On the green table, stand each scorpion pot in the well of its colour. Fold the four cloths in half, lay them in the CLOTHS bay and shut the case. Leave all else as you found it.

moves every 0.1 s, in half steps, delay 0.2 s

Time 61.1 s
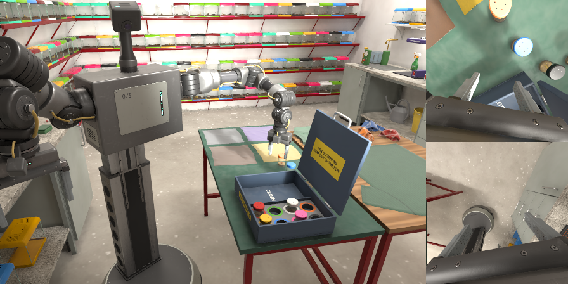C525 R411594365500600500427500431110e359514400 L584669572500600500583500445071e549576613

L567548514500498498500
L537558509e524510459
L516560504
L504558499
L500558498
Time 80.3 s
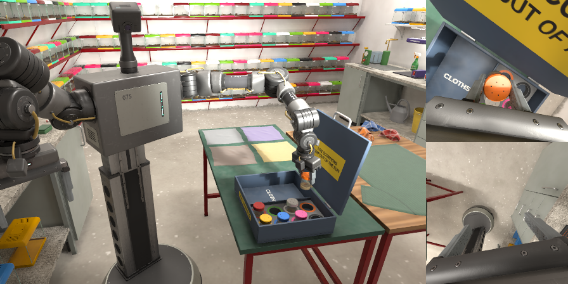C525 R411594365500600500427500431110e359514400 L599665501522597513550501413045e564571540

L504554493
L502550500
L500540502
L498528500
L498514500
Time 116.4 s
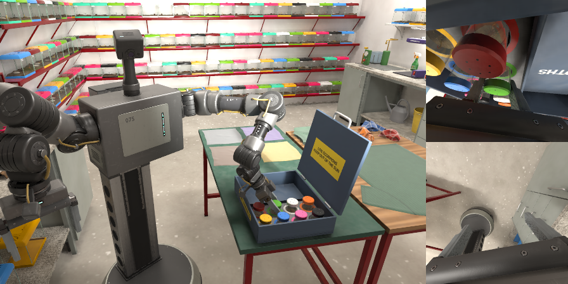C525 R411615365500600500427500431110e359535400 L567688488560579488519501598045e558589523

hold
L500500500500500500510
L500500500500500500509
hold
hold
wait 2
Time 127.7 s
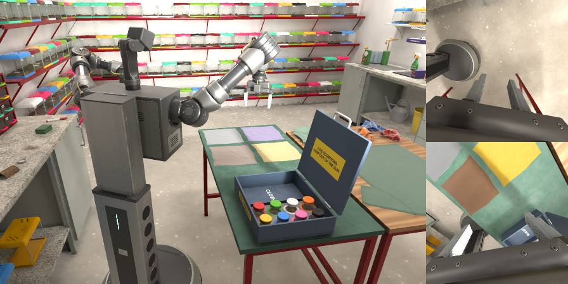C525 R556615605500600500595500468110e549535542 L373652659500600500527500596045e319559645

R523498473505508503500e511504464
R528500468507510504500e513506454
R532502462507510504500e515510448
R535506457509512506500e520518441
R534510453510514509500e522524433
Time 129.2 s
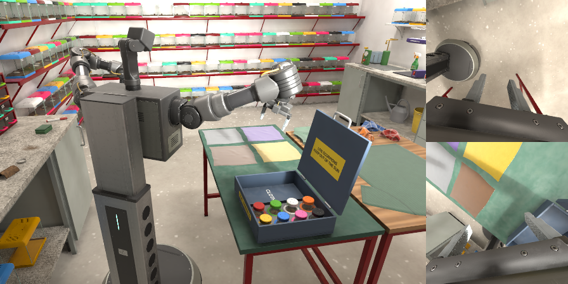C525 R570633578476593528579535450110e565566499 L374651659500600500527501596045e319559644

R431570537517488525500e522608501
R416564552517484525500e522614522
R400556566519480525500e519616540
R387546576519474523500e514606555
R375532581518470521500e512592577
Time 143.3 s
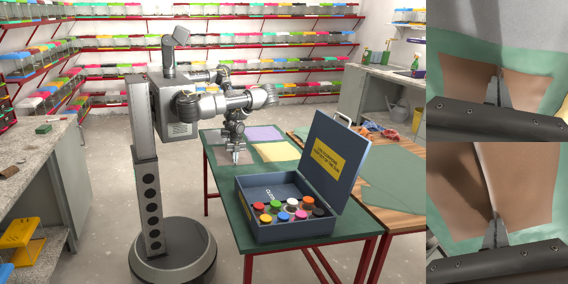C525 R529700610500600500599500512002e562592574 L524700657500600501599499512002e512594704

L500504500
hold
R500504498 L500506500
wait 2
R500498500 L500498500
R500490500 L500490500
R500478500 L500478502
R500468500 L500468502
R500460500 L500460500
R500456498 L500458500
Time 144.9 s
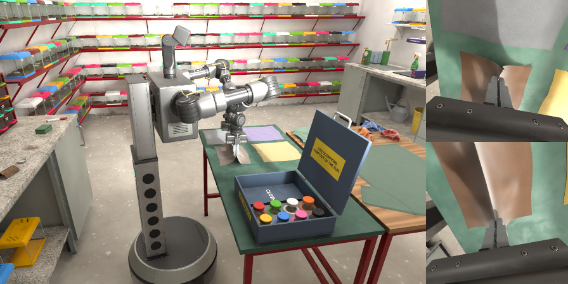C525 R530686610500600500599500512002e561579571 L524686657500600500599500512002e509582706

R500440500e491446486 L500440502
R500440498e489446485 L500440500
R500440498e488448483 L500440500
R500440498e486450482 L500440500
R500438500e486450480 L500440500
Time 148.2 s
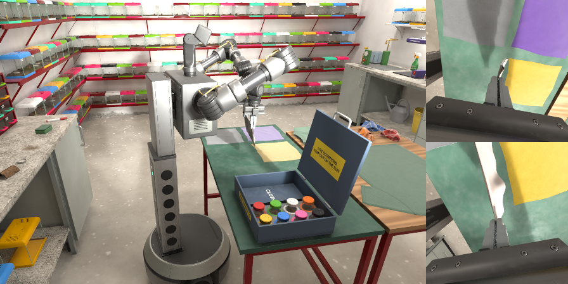C525 R554650619499600500599501512002e576550569 L549650666499600500599501512002e522555716

B499500479
B499500470
B500500462
B500500453
R497498495 B500500446
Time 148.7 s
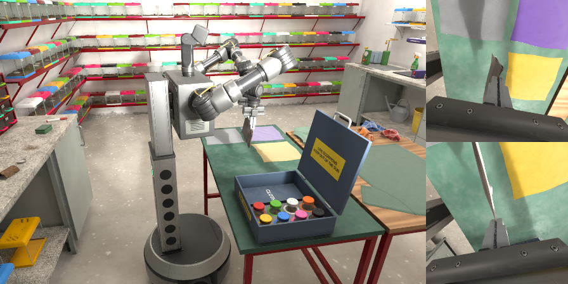C525 R553650610500600500600500504002e572550560 L552650658500600500600500504002e531556710

L495496497 B500500439
B500500433
B500500427
B500500422
B500500420
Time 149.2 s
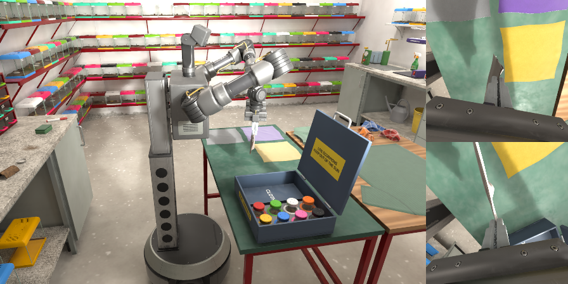C525 R552650588500600500598500481002e560550534 L561650635500600500598500481002e553556691

R497498497 L496498499 B500500417
B500500415
B500500414
B500500416
L500500500 B500500416
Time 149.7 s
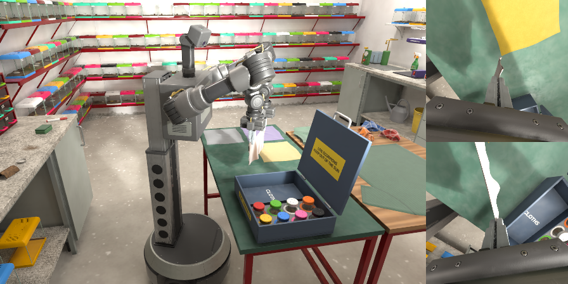C525 R543649560500600500588500453002e534550506 L566650602500600500588500453002e575556658

B500500418
B500500422
B500500426
B500500431
B500500437
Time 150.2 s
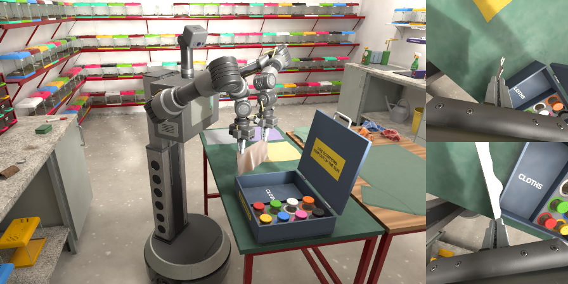C525 R527650536500600500571500429002e503550488 L560650570500600500571500429002e585556621

L501498502 B500500443
R500500502 B500500451
L501500502 B500500458
B500500467
B500500476
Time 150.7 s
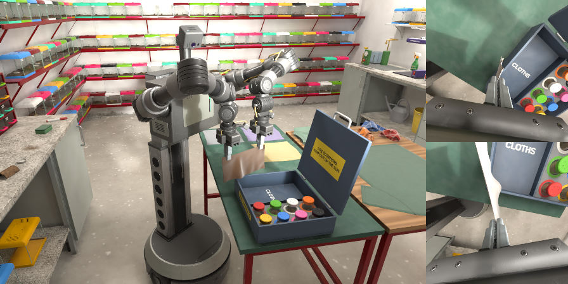C525 R512650524500600500555500417002e479550481 L552650550500600500555500417002e586556595

R502500500 L501500502 B500500485
L503500505
hold
hold
hold
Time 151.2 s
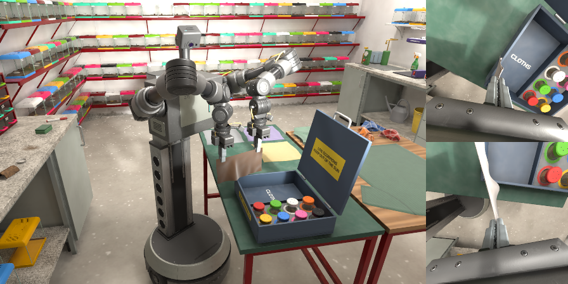C525 R508650521500600500551500414002e473550480 L549650546500600500551500414002e586556589

hold
hold
R500500500 L500500500
hold
hold
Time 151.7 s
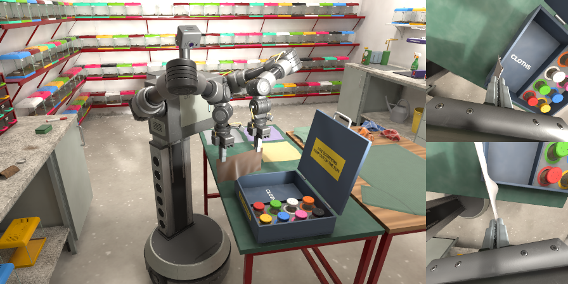C525 R508650521500600500551500414002e474550480 L549650546500600500551500414002e586556589

hold
hold
hold
hold
hold
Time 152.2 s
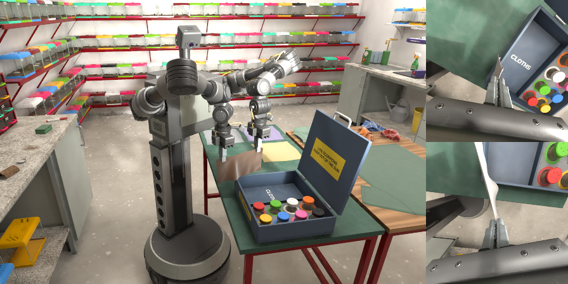C525 R509650521500600500551500414002e474550480 L549650546500600500551500414002e586556589

hold
hold
hold
hold
hold
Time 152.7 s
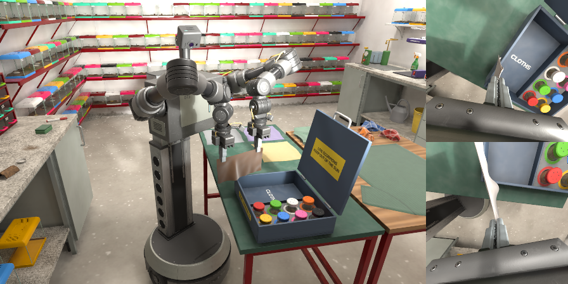C525 R509650521500600500551500414002e474550480 L549650546500600500551500414002e586556589

R505500503500502500500 L508500500500502500500
R513500507500504500500 L516500500500504500500
R526500512500508500500 L531500501500508500500
R535500517500512500500 L541498500500512500500
R544498521500514500500 L552498498500514500500
R550498524500516500500 L560498498500516500500
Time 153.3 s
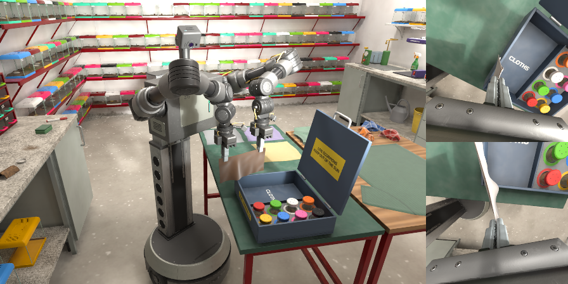C525 R513650524500600500547500412002e477551482 L555650546500600500547500412002e588556592

R556498526500518500500 L564500497500518500500
R557500526500518500500 L564500497500520500500
R556500526500518498500 L564500497500518498500
R556500526500518498500e534504537 L564498497499518498500
R554500525500518498500 L564500497499518498500
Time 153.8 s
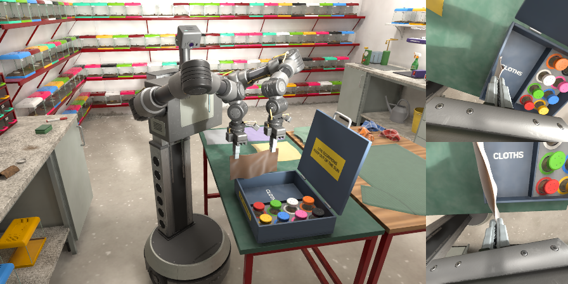C525 R526650530500600500533500406002e487553490 L570650545500600500532500405002e592557598

R554506525498518500500 L562504499500518500500
R548524522500516500500 L554522499500514500500
R539542516500512500500 L542542498500510500500
R523554506 L525556498
R511558498 L512558495
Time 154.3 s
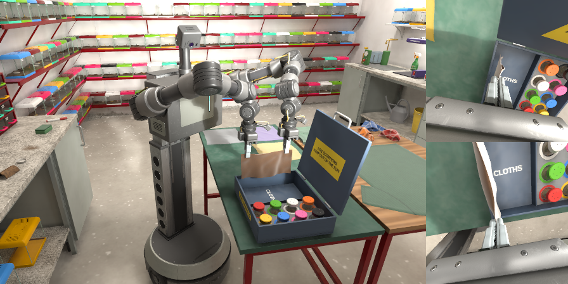C525 R539654535499600500520500402002e496558499 L585654545500600500520500402002e595561601

R501552496 L503552497
R501544496 L499544496
R501538496e508522500 L499536496e499518485
R501536496 L501534494500502500500
R500530490 L502532490
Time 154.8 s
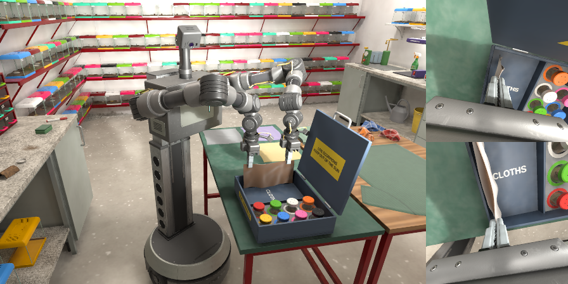C525 R540666535500600500519500402002e500567499 L586666543500600500519500402002e596569597

R501526486 L501528486
R503522480 L503522480
R503520478 L503518478
R504518476 L503518478
R503520478 L503518478
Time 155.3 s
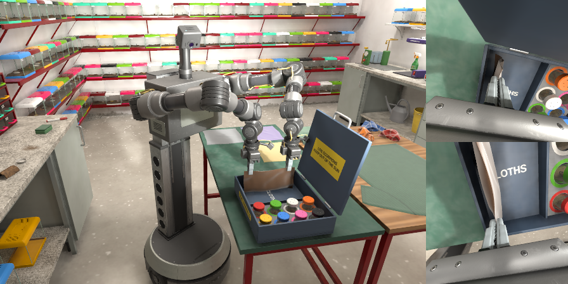C525 R541673531500600500519500402002e500571497 L587673540500600500518500402002e595573593

R503520478 L503520478
R503520478 L505520479
R505520479 L503520480
R503520478 L503520480
R503520480 L503520480
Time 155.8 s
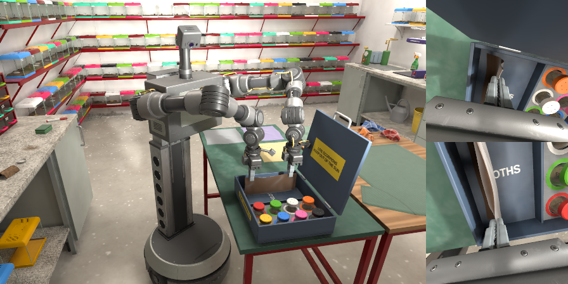C525 R542678526500600500519500402002e500575495 L588678534500600500518500402002e593577588

R503520480 L503520478
R505520481 L503520480
R505518481 L505520481
R502518482 L505518481
R502518482 L502518482
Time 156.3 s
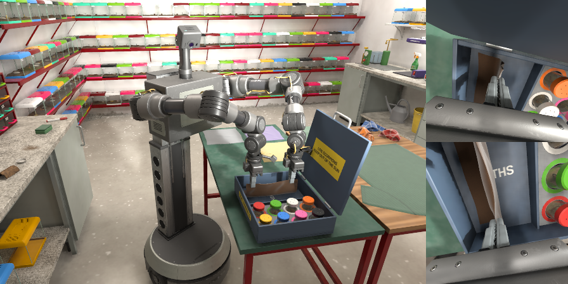C525 R543683520500600500519500402002e499579493 L589683529500600500518500402002e591582583

R502518482e500508498 L502518484
R502518482 L502518482
R504518484 L504518483
R504518484 L502518484
R502518482 L502516482
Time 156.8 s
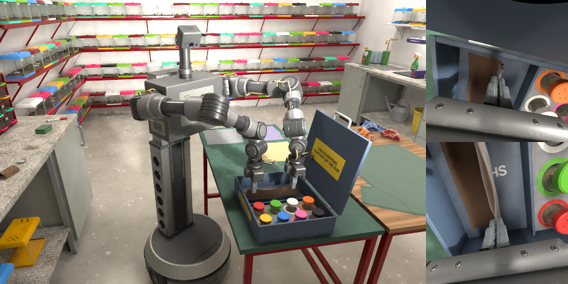C525 R544688516500600500519500402002e499582492 L590688525500600500518500402002e588586578

R502516482 L504516483
R504516484 L504516484
R503516488 L501516488
R501516488 L503514488
R500514490 L502514490
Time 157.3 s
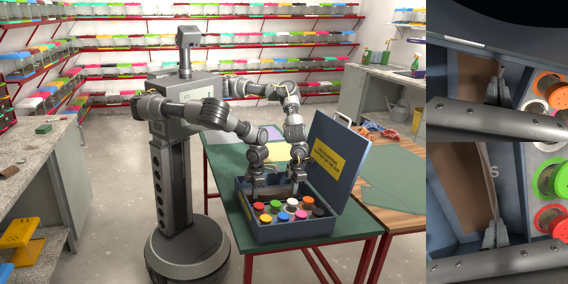C525 R545692512500600500519500402002e499586491 L590692521500600500518500402002e586590574

R500514490 L500516490
R502512490 L500514490
R502512490e495522488 L502514490
R502512492 L502512490
R501510494
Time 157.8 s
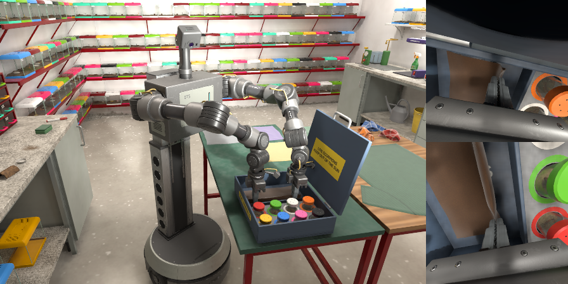C525 R545695510500600500519500402002e499589490 L591695518500600500518500402002e583594571

hold
hold
hold
hold
R499500498500500500512 L500502498500500500512
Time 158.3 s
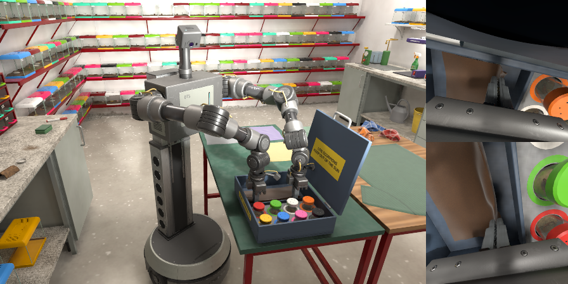C525 R545697509500600500519500402002e499591489 L591696518500600500518500402002e583595571

R499500496500500500522 L501500496500500500522
R499500494 L501500494
R501498494 L501498494
R501496494 L501496494
R501494496 L501494496
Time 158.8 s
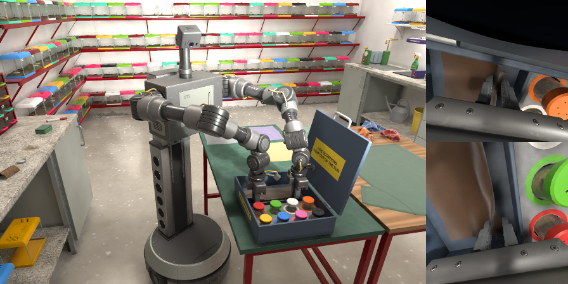C525 R545697508500600500519500402024e498591489 L591697517500600500518500402024e582595570

R500494498 L500494498
R500492500 L498492500
R500486500 L498488500
R500480500 L500482500
R500472500 L500472502
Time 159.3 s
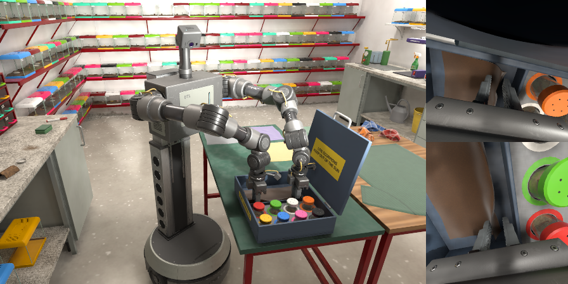C525 R545695507500600500519500402024e498590489 L591695516500600500518500402024e582594570

R500464500 L500462502
R499450504 L500448502
R499438506 L499438506
R498428508 L499426506
R499422506500500500522 L498424508500500500522
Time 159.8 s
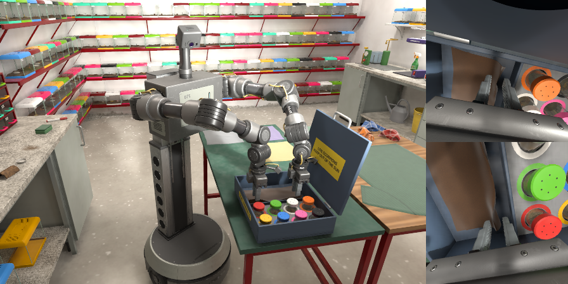C525 R545684508500600500519500402024e496582488 L591684516500600500518500402024e583586572

R499422506e486440505 L499422506
R499424506 L499424506
R497434503 L499432504
R498444501 L500444502
R500460500 L500460500
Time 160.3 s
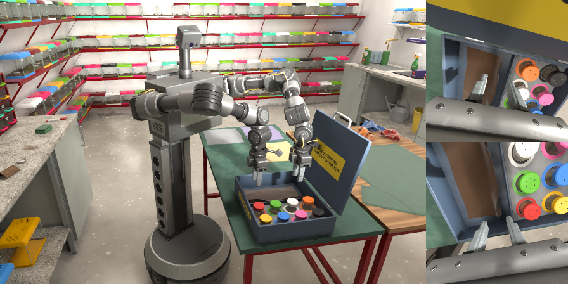C525 R545666509500600500519500402046e493569488 L591666518500600500518500402046e584573576

R500472500 L500472500
R502484500 L500484500
hold
hold
hold
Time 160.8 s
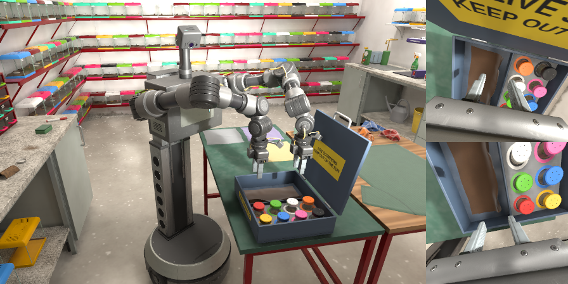C525 R545659509500600500519500402046e492565489 L591659518500600500518500402046e583569577

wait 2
R499508504500500500497 L497508503500500500497
R498518508500500500492 L496520507500500500492
R498534516 L496534516
R499546520500500500492 L495546521500500500492
R499562529e522538510 L493562527
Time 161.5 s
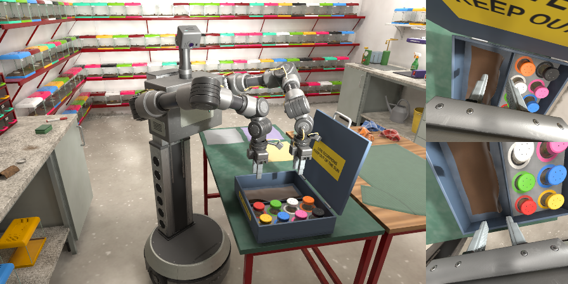C525 R545663511500600500519500402038e493567489 L590663519500600500518500402038e584570578

R498572533500500500494e524544512 L491574531500500500494
R496578532 L491578531
R497578530500502500497 L491578529500500500497
R499572522 L492572523
R500564516 L494566517
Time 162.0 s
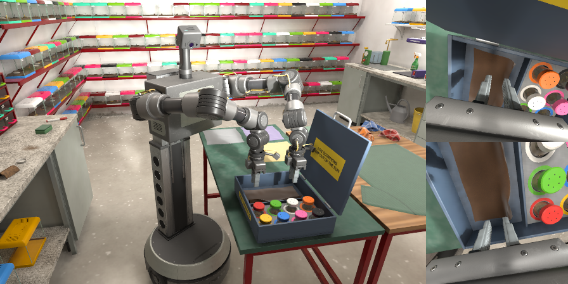C525 R544680518500600500518500402021e498579491 L588680526500600500518500402021e589581581

R500554510 L496556509
R498548508 L499548506
R500538502 L500536502
R500528500 L500526502
R500514500 L498514500
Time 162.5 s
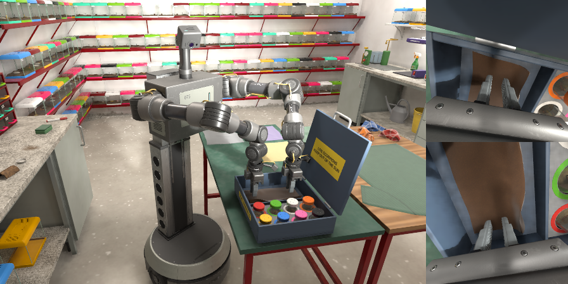C525 R544694521500600500518500402021e501590493 L588694529500600500518500402021e591590580

hold
hold
hold
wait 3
R500500500 L500500502
R500502500 L500502502
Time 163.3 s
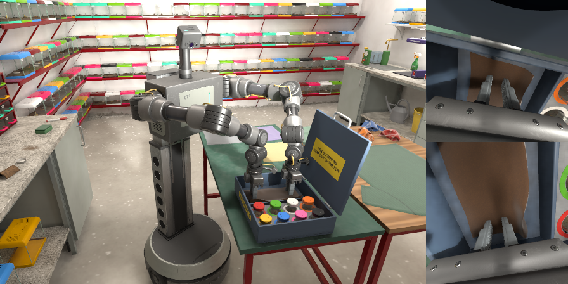C525 R544696521500600500518500402021e501592493 L588696529500600500518500402021e590591580

L500502500
L500502500
R500502500 L500502500
L500502500
R498502500 L500502500
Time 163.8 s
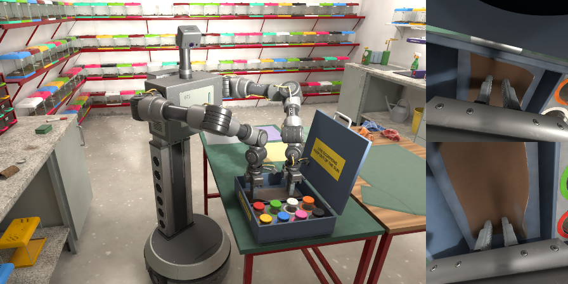C525 R544696521500600500518500402021e502592493 L588696529500600500518500402021e591592580

R499502498 L500502498
R501502496 L501502496
R501502494500500500497 L502502492500500500497
R502502492500500500508 L502502490500498500508
R501502488 L500502490
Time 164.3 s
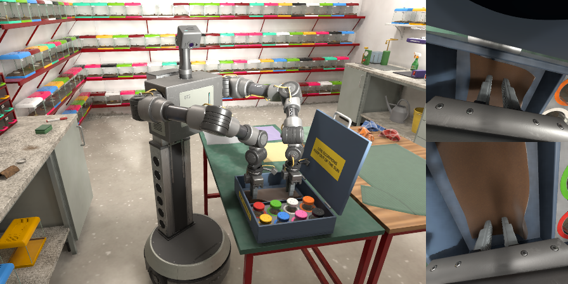C525 R545697520500600500518500402021e501593493 L588697528500600500518500402021e590592579

R501502486 L501502488
R501502486 L501502486
R503502488 L503502486
R503502488 L503502488
R503502488 L503502488
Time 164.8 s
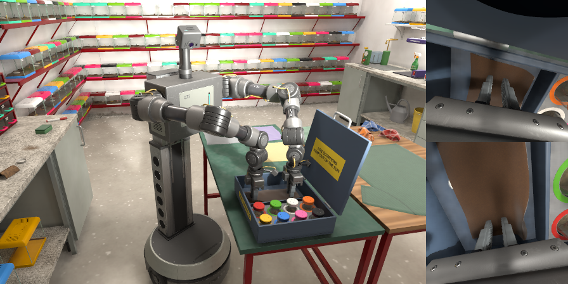C525 R545697517500600500518500402019e501593492 L588697525500600500519500402019e588593577

R503502488 L503502488
R500502490 L502502490
hold
hold
hold
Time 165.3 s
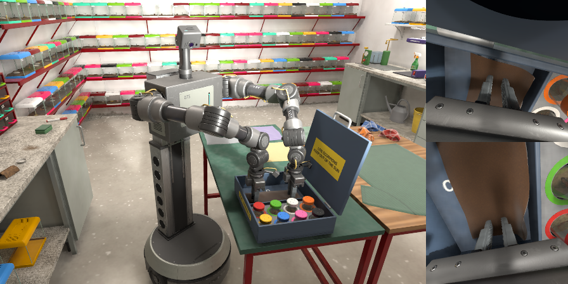C525 R545697515500600500518500402019e500593491 L589697523500600500519500402019e587594575

hold
R500502502 L500502500
R499502504 L499502504
R499502506 L499502506
R498502510 L498502510
R499502514 L497502514
R498502516 L498502516
R498502518 L498500516
